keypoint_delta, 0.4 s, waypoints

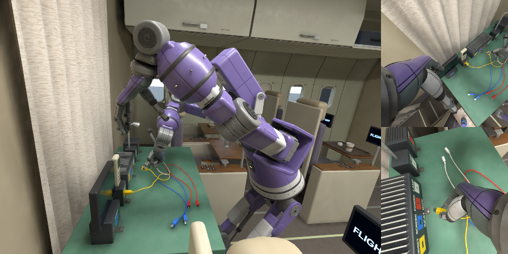R -199 509 918, -61 75 -27, 31 53 79, 1, tips 15 36 125, 16 58 126, 6 45 62, -10 43 56. L -117 154 529, 35 93 13, 93 -34 -11, 96, tips 15 12 123, 21 -106 124, 4 -106 125, -13 -107 122. Base. Camera 569, 2 29 96, 100 -6 0

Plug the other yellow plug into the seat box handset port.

R486533531529424394517430377t503521493i503480492m500500500r500500500 L500500500500500500500500500
